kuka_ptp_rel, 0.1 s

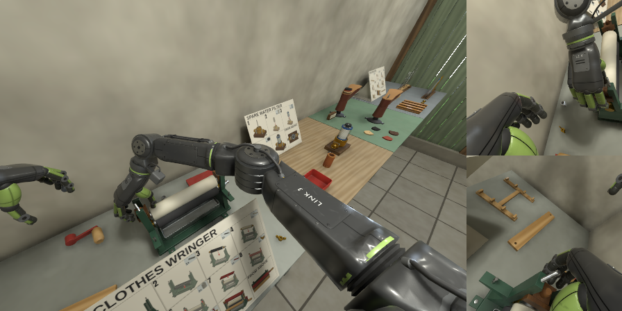R joints 84 -12 -89 48 113 -70 -58, 457 188 204, 0 -8 -100, -39 92 -7, 50, tips 15 14 124, 21 79 126, 4 79 125, -13 80 122, -28 82 109. L joints 109 84 -94 115 93 -66 9, 435 342 337, 0 0 -100, -91 42 0, 70, tips 15 -4 124, 21 -89 125, 4 -89 125, -13 -90 122, -28 -91 108. Torso joints 474. Base. Head -14 40. Camera 106 -17 671, 75 -19 -64, -25 -97 0

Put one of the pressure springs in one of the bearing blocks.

R: PTP_REL {A1 0.47, A2 -0.02, A3 0.32, A4 0.06, A5 0.09, A6 -0.40, A7 0.28}
R: GRIP(50.1)
L: GRIP(70.3)
